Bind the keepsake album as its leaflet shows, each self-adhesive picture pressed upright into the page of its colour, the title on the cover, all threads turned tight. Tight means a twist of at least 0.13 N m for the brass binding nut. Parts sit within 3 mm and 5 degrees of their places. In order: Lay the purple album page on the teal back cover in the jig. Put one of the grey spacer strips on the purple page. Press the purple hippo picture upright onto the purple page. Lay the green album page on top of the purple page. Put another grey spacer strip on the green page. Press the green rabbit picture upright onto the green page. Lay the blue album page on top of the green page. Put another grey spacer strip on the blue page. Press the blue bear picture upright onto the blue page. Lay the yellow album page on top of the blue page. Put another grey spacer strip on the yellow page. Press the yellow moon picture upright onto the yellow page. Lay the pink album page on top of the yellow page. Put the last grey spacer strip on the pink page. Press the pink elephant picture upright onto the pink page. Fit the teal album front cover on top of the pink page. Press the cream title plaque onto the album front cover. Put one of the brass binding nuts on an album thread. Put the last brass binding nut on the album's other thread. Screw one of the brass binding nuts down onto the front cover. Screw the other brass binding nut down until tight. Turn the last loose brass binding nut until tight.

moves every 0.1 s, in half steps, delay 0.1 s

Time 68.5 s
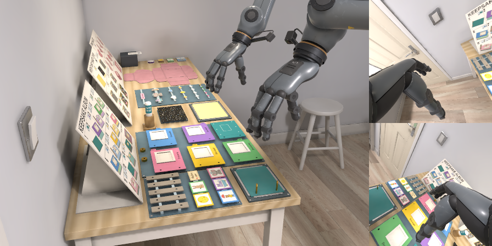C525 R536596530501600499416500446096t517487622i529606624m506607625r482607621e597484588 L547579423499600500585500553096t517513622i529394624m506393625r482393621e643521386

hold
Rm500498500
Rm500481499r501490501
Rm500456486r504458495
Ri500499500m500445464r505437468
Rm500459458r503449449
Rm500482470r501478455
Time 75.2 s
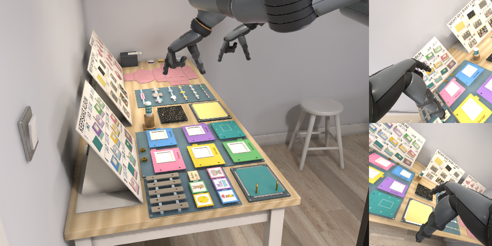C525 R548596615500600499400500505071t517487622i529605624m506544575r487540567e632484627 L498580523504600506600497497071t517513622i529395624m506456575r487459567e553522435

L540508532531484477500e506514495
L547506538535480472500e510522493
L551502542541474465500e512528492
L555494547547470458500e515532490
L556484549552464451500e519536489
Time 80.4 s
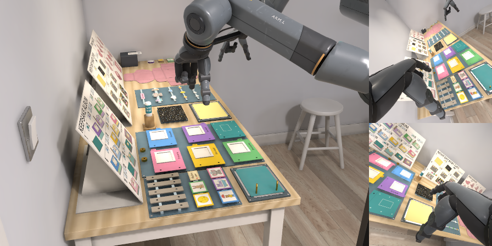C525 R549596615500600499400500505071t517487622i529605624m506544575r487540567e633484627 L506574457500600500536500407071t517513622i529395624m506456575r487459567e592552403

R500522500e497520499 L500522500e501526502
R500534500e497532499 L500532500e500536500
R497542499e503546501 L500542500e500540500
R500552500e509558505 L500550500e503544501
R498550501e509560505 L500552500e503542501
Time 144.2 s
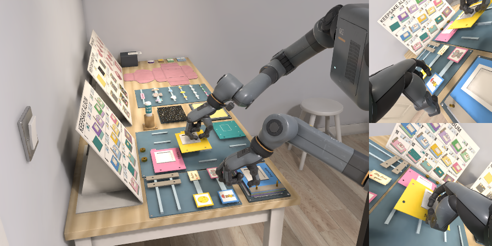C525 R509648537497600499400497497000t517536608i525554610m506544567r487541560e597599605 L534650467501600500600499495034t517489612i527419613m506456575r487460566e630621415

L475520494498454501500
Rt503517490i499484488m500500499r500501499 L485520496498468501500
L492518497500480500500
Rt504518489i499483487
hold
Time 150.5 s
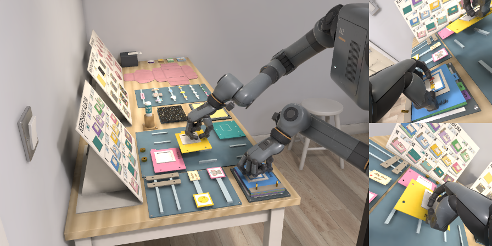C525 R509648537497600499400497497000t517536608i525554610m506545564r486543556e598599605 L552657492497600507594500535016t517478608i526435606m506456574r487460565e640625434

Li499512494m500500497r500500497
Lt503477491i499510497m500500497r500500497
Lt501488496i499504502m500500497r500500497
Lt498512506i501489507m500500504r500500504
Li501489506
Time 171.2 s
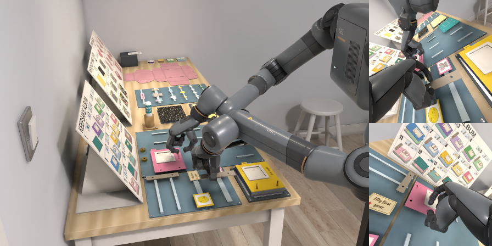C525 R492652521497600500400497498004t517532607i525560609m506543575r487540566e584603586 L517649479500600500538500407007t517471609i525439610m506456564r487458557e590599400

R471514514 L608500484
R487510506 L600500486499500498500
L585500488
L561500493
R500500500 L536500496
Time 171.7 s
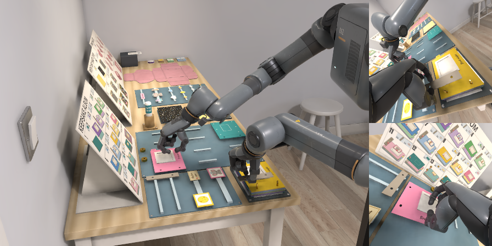C525 R486654524497600500400497499004t517532607i525560609m506543575r487540566e581601584 L543649475500600500538500407006t517471609i525439610m506456564r487458557e610596388

L516500497
hold
hold
hold
R502506499500498500500 L505502497497500499500
R502512499 L513506494496500500500
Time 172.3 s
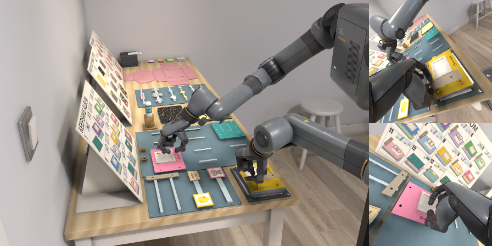C525 R486654524497600500400497499004t517532607i525560609m506543575r487540566e581601584 L546649474501600500538499407006t517471609i525439610m506456564r487458557e614594386

R503516501500498500500 L514508493494500501500
R501518502 L514508493
R500516500 L511506495496500500500
R499514498 L505506497
R500510500 L502508499
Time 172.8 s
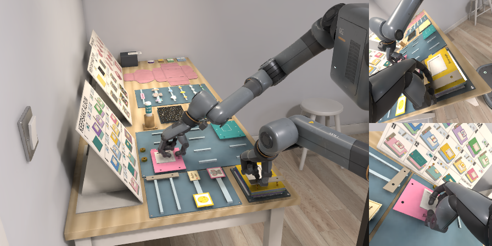C525 R486658524497600500400497498004t517532607i525560609m506543575r487540566e582602583 L550650472501600495538495408006t517471609i525439610m506456564r487458557e616594385

R500506500 L500510500
R500502500 L500512500
L500510500
L500506500
Rt500500501
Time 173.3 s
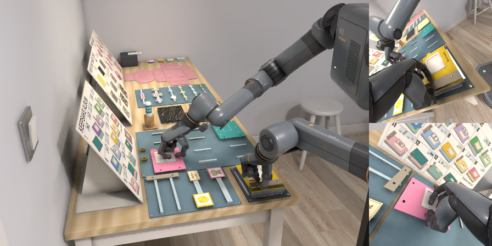C525 R486660524497600500400497498003t517532607i525560609m506543575r487540566e582603583 L550653472501600495538495408006t517471609i525439610m506456564r487458557e616595386

hold
hold
Rt500504500i500495499 L500508500
Ri500495500 L500514500
Rt500504500i500495500 L500514500
Rt500503500i500495500 L500508500t504481490i499517490m500499500r500499500
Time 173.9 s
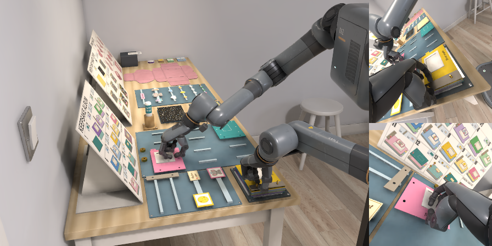C525 R486660524497600500400497498000t517536607i525556609m506543575r487540566e582603583 L550655472501600495538495408006t517471609i525439610m506456564r487458557e617595386

Ri500501500 L500504500t501493497i499506497m500499500
Rt501502499i500496498 Lt500501500i500499500m500501500r500501500
Rm500500498r500500499 Lt500502500m500501500r500501500
Ri499495498r500500498 Lt500503500i500497500
Rm500500497 Lt500503500i500497500
Lt500504500i501495500
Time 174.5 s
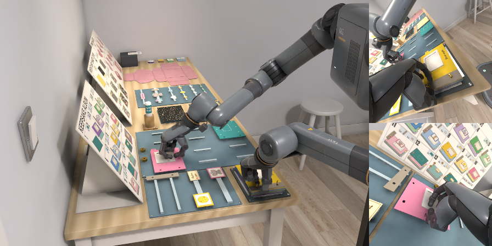C525 R486660524497600500400497498000t517536607i525555609m506544573r487540565e582603583 L550656472501600495538495408009t517473609i525438609m506456564r487458557e617596387

Rt501503499 Lt500502500i500495500
Li500495500
hold
hold
R501492502
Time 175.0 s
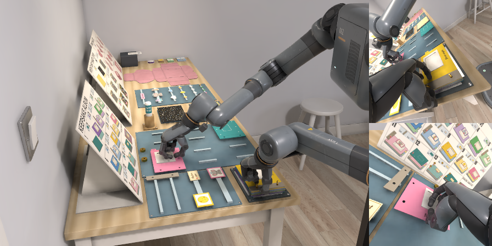C525 R486660524497600500400497498000t517536607i525555609m506544572r487540565e582603583 L550656472501600495538495408015t517475609i526432609m506456564r487458557e617596387

R504478503 L500498500i500500501
R509458509 L500488500
R519446517t501505498i500495497m500500499r500501499 L501478502m500500501r500500501
R539456535e524488555 L498472501500498500500t500499499i500502499m500500506r500501505
R554472549499500498500t501506497i500493496r500500498 L496474500500494500500m500501507r500502506
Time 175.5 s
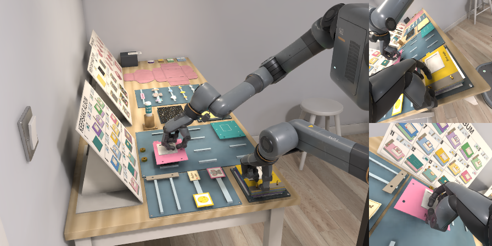C525 R491650528496600500400496498000t517536608i525554609m506544571r487541564e585601591 L550652472501600495538495408015t517475609i526432610m506456566r487459559e616594386

R559488554 L488484497500486500500m500501507r500501506
R553496552t501508497m500500499r500500499 L477494493500476500500t500503500i500497500m500500505r500500505
R540500538497500499500t501508496i499492495 L464500490501462502500t501508500i501491500m500499504
R525500521 L455500488501450502500t500513504i501486504r500500502
R511500510t501510495i499490494m500500499r500500499 L447500485501442502500
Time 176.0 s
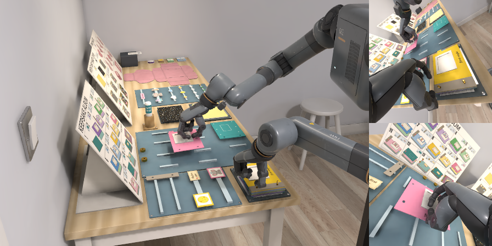C525 R503648539497600498400497498000t517536608i525554609m506544570r487541562e595600602 L544650471501600496558496419021t517480608i526427610m506457574r487460566e618597387

L440502484501436502500
L440502484500434504500
Rt502512494i499489493m500500499 L440500486500434504500
L440498486502434504500
Rt502513493i499487492r500501499 L440500486501436502500
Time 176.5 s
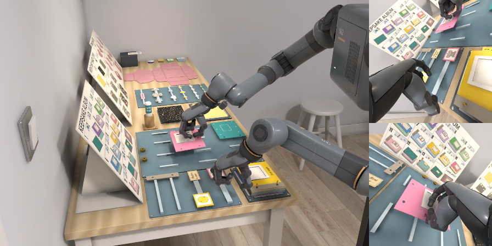C525 R504648540497600498400497498000t517536608i525554610m506544569r487541561e596600603 L526650466502600499596498472034t517488612i527419613m506456575r487460566e618613403

L440500486499436503500
L440502486499436503500
Rt502515492i499486490m500501499r500500499 L447510487499444503500
L457520489499454503500
Rt503516491i499485489m500500498 L472522493499468503500
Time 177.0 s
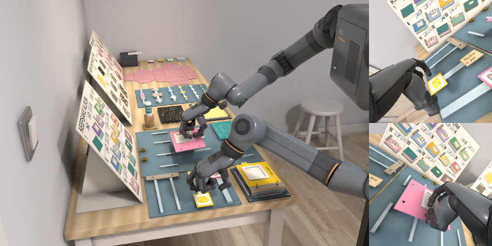C525 R503648540497600498400497498000t517536608i525554610m506544568r487542560e596600603 L512652463501600501597499525034t517488612i527419613m506456575r487460566e610621419

L485516496499482503500
Rt503517490i499484488m500500499r500500499 L493508499499492503500
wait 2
Rt503519489i499482487m500500499r500501499
hold
L500506500
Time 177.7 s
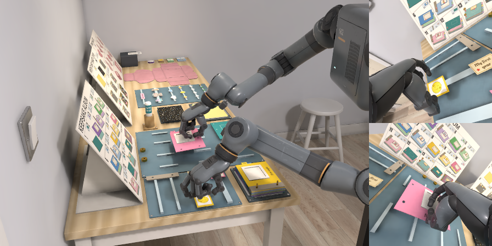C525 R504648540497600498400497498000t517536608i525554610m506544566r487542559e596600603 L510655462500600500594500533034t517488612i527419613m506456575r487460566e609621422

Rt504520488i499481485 L500512500
L500516500
Rt504521487i499480484m500501499r500500499 L500516500
L500516500
Rt504522486i498479483 L500514500
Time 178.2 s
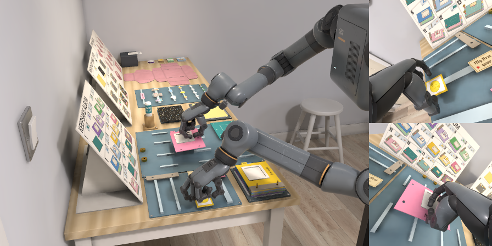C525 R504648540497600498400497498000t517536608i525554610m506544565r487542558e596600603 L509658462500600500594500533034t517488612i527419613m506456575r487460566e609622422

L501510502
Rt504523485i498478482m500500499 L501506502
L500504500
hold
hold
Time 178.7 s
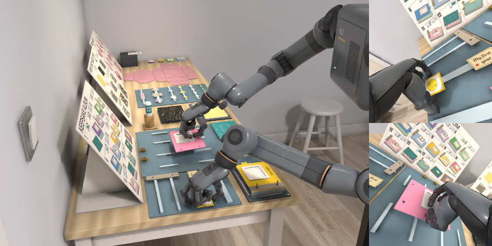C525 R504648540497600498400497498000t517536608i525554610m506545564r487542557e596600603 L509660462500600500594500533034t517488612i527419613m506456575r487460566e610622422

Lt501498496i500503496
Lt501496496i500505496
Lt501496497i500505497
Lt500497499i500504499
Lt499500500i500501499
Lt500497500i500503499m500500499r500500499
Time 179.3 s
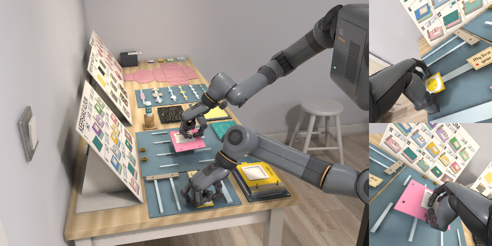C525 R504648540497600498400497498000t517536608i525554610m506545564r487542557e596600603 L510660462500600500594500533028t517484608i527425609m506456575r487460566e610622422

L500498500t500495499i499504499m500500498r500500498
L500488500m500500497
L503476501i500504500r500499498
L513460509t501495499i500505499m500500498
L529452519t501495499i500506498m500500498r500499498
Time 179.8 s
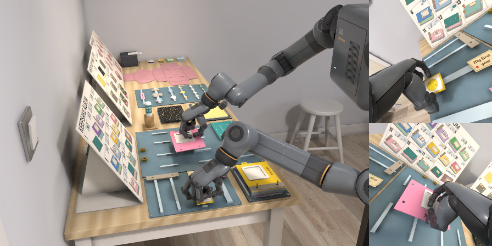C525 R503648540497600498400497498000t517536608i525554610m506545564r487542557e596600603 L510657463500600500594500533026t517483608i526426609m506456572r487459564e610622422

L550464536t501494499i500507498m500500498r500500498
L570482549t501493499m500500497r500500497e530506508
L582494556i500508497m500500497
L588498560t501492498i499509497m500500497r500500497
L591500565i499508497m500500497
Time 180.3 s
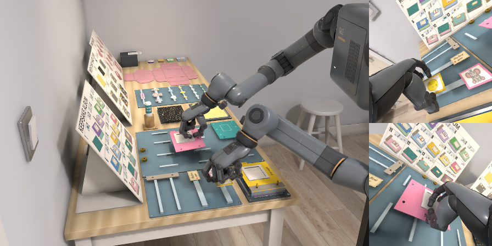C525 R504648540497600498400497498000t517536608i525554610m506545564r487542557e596599603 L529650476499600500594501533025t517483608i526426609m506456567r487459560e619624425

L590502564t501493498m500500497r500499498
L583508558i499507497m500499498r500499498e535506514
L570514551i499507498m500499498
L550518536r500499499
L530516521r500499499
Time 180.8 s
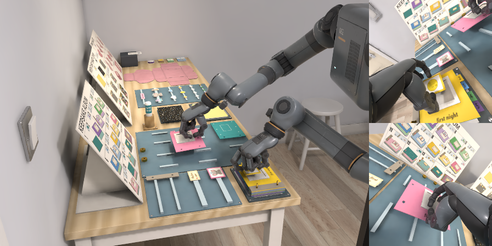C525 R504648540497600498400497498000t517536608i525554610m506545564r487542557e596600603 L549652490499600500594501533026t517483608i526426609m506455564r487458557e627625429

L514510511t501494499
L504504503502500499500
hold
hold
L501502497505500502500i499506498
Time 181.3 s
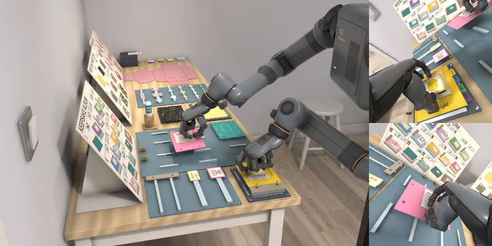C525 R504648540497600498400497498000t517536608i525554610m506545564r487542557e596600603 L551654492500600501594500533026t517483608i526426609m506455563r486457556e629626430

L502506495511498504500t501495499
L504508494511498504500
hold
L501504497503500501500
Lt501496499i500504498
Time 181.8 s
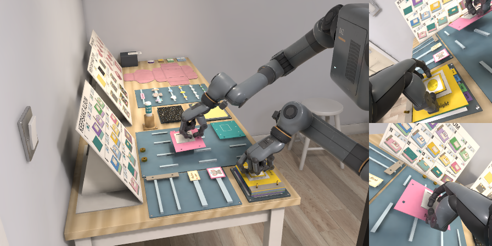C525 R504648540497600498400497498000t517536608i525554610m506545564r487542557e596600603 L552655491497600507594500534026t517483608i526426609m506455563r486457556e633625427

Lt500499500i500502500
Lt500501500i500499500
Lt500502500
Lt500503500i500497500
Lt500503501i500497500
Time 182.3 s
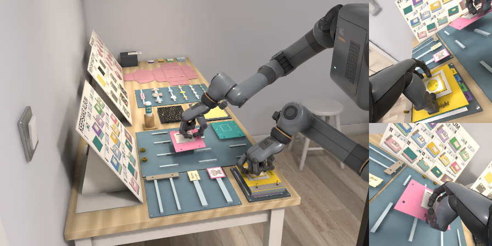C525 R504648540497600498400497498000t517536608i525554610m506545564r487542557e596600603 L552656491497600507594500534028t517484608i527425609m506455563r486457556e633625427

Lt500503501i500497500
hold
Lt501498499i500503499m500501512r500503510
Lt500492499i499510500
Lt500489499i499512500m500500509
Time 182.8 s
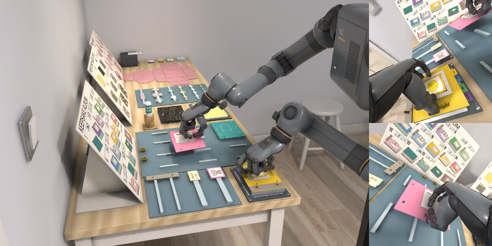C525 R504648540497600498400497498000t517536608i525554610m506545564r487542557e596600603 L552656491497600507594500534028t517485608i527424609m506457570r487459562e633625427

Lt500499500i500500499m500500502
Lt501497499i500502497m500500498r500500499
Lt502495498i500505497m500500497r500499498
Lt501493498i499507498m500500497
Lt501492498i499508498m500500498r500500498
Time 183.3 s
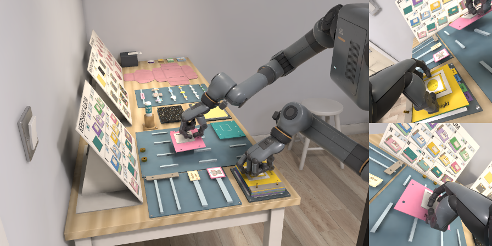C525 R504648540497600498400497498000t517536608i525554610m506545564r487542557e596600603 L552656491497600507594500534025t517483608i526426609m506456572r487459565e633625427

Li499509498m500500498r500500498
Lt501491498
Lt501490498i499510497
hold
Lt502489497i499511496m500500499r500500499
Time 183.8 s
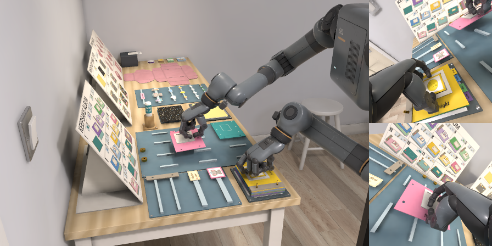C525 R504648540497600498400497498000t517536608i525554610m506545564r487542557e596600603 L552656491497600507594500534025t517483608i526426609m506456570r487459563e633625427

L499500503
L500500504t502488497i499512495m500500499r500500499
hold
Lt501490498i499510497m500500499
Lt501497499i500504499m500500499
Lt500501500i500499500m500500501
Lt500502500i500498500m500500501
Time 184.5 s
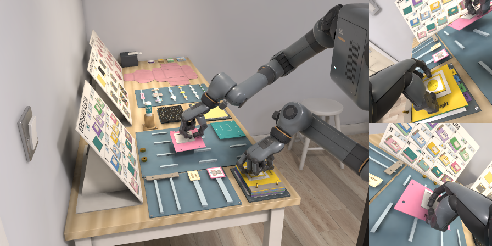C525 R504648540497600498400497498000t517536608i525554610m506545564r487542557e596600603 L552656491497600507594500534025t517483608i526426610m506456568r487459561e633625427

Lt500503500i500497500
Lt500503501i500497500
Lt500503501i500497500
Lt500502501i500497500
Lt501498499i500503499m500500506r500501505
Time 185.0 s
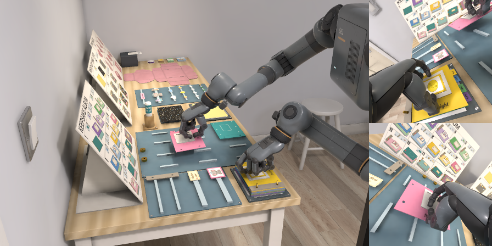C525 R504648540497600498400497498000t517536608i525554610m506545564r487542557e596600603 L552656491497600507594500534030t517486609i527422609m506456569r487459561e633625427

L500500500t501492499i499510500
L500498500t501488499i499512500m500500504r500500504
L500496500i500504500
Lt500496499i500504498m500500499r500500499
Lt500505500i500503500m500499500r500500501
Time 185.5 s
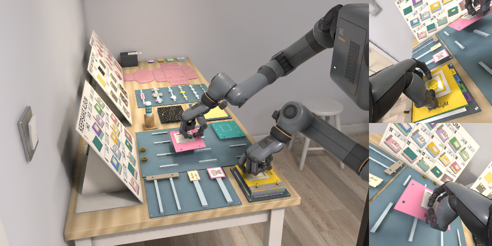C525 R504648540497600498400497498000t517536608i525554610m506545564r487542557e596600603 L552655491497600507594500534014t518475608i526431609m506456575r487460566e633625427

Lt500501500m500500501
Lt500499500m500500501r500500501
Lt500496500
L500502500498500501500t500497499i500503498m500500499r500500499
L499506498492500497500t500491497i499509496m500500497r500500497
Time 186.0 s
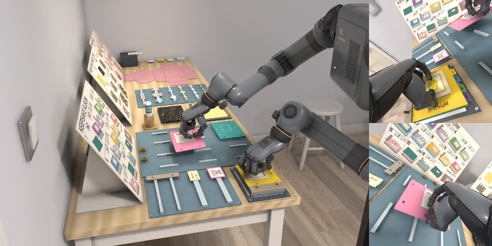C525 R504648540497600498400497498000t517536608i525554610m506545564r487542557e596600603 L552655491497600507594500534013t518475608i526435609m506456575r487460567e633625427

L498508496486502493500t500499500i500501500m500500499r500500499
L497510499489502496500i500496502m500500501r500500501
L498510501
hold
L502506499499500498500t500502502i501496502
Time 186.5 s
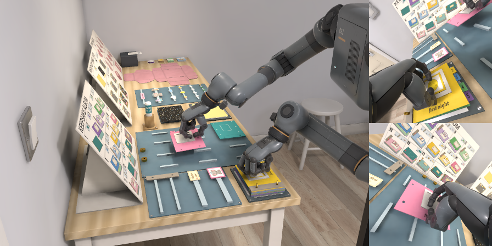C525 R504648540497600498400497498000t517536608i525554610m506545564r487542557e596600603 L551656491499600500594501534008t517471606i525437608m506456575r487460567e630625429

L500498500
L497486499i500496502
L487474500500506500500t499502501
L472470502500516500500i500501500e469498490
L448480502500528500500t500500499e453494480
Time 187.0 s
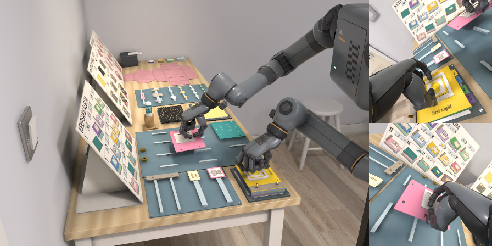C525 R504648540497600498400497498000t517536608i525554610m506545564r487542557e596600603 L549653491500600500595500530012t517473608i526433610m506456575r487460567e629626430

L427492504500540500500t500500499i500500499e442490475
L409500503500550500500e432486468
L400502503502556499500e422480466
L395500503502558499500e417472469
L393500504503558501500e414464472
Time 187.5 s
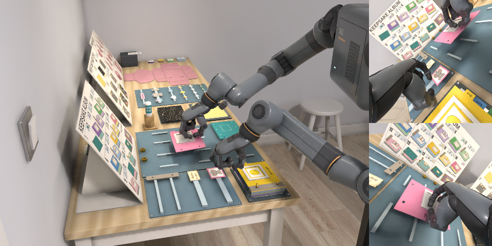C525 R504648540497600498400497498000t517536608i525554610m506545564r487542557e596600603 L527651492501600499599499488012t517473607i526434609m506456575r487460567e612622423

L393500504503558501500
R502502499 L393500502501558502500
R510500493 L393498502501558502500
R521500483 L393498504503558501500
R538500469 L393500502503558501500
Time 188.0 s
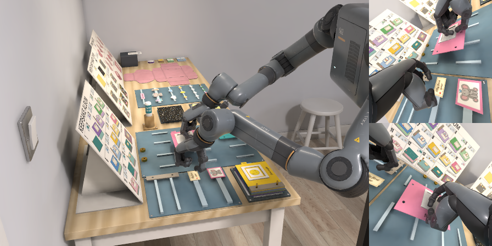C525 R505648539497600498400497498000t517536608i525554610m506545564r487542557e597600603 L498651493501600499578499438012t517473607i526433609m506456575r487460567e587610419

R557500453499500503500 L395500503503556501500
R573500443 L404504503503550501500
R581500437501498502500e522524490 L419510503503542501500
R586500433500498504500e519524484 L444514502501530502500
R586502430e520528477 L468512502501518502500
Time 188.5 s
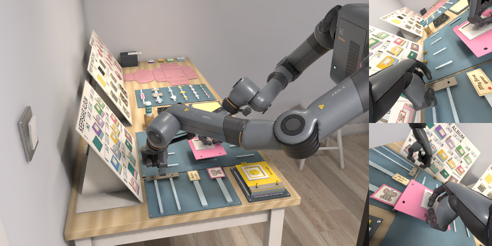C525 R523648525495600498400495497000t517536608i525554610m506545564r487542557e602605601 L474653494501600500542500409012t517473607i526433609m506456575r487460567e563593433

R585500431499500503500e519532471 L487508500
R586500430e518532467
R585502431499500503500e518532463 L500500500498502501500
R583500432e516530459
R577500439 L500500500500500500500
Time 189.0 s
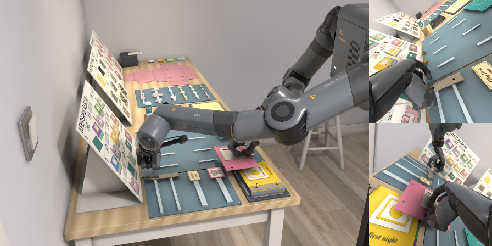C525 R548648504492600497400491498000t517536608i525554610m506545564r487542557e608615591 L471654495500600500537500407012t517473607i526433609m506456575r487460567e558588442

R566500447501498502500
R546502463
R529502477498500501500
R513500490
hold
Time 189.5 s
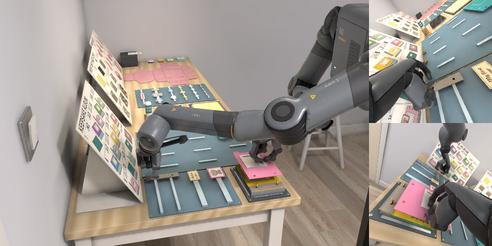C525 R559648496490599496401490497000t517536608i525554610m506545564r487542557e611619585 L471655494500600500537500407012t517473607i526433609m506456575r487460567e558588441

hold
hold
R500502491 L500504500
R503504483501500497500 L501510502
R504506480 L501514502500502500500
R502508481 L500516500
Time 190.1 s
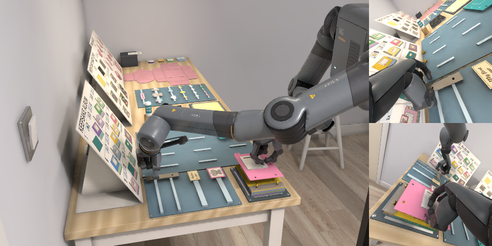C525 R559649494491600496400491497000t517536608i525554610m506545564r487542557e611620583 L471656495500600500537500407012t517473607i526433609m506456575r487460567e558588442

R502508486 L500514500
R503506492 L500512500
R501506497 L500508500
R500508500 L500506500
R501510502e495498503
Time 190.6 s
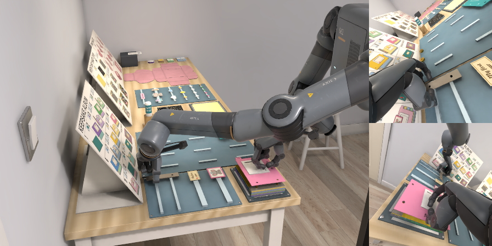C525 R560651491492600497400491497000t517536608i525554610m506545564r487542557e611621580 L471659495500600500536500407012t517473607i526433609m506456575r487460567e558588445

R500512500e495498503
R500508500
R502502499499500498500
hold
hold
